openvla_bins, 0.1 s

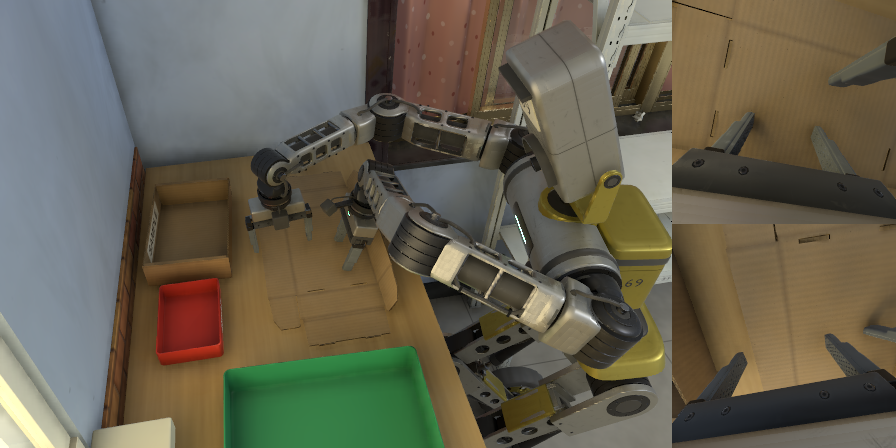R -119 36 1281, 4 70 71, 96 -22 16, 109. L 18 59 1281, -30 73 61, -20 -67 71, 80. Base. Camera 940, -1 -73 -69

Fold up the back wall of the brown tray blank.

128 128 129 128 128 128 252 128 128 128 128 128 128 185 128 128 128
